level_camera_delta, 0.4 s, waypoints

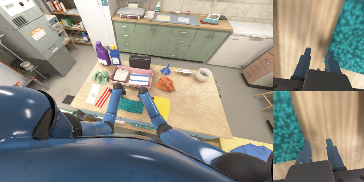R 61 820 415, 4 98 19, 22 -19 96, 34. L -139 821 455, 4 98 19, -21 19 -96, 33. Base. Camera 850, 0 85 53, 100 0 0

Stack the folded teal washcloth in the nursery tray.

R502462506500500500500 L501461506501500500500 B500500500
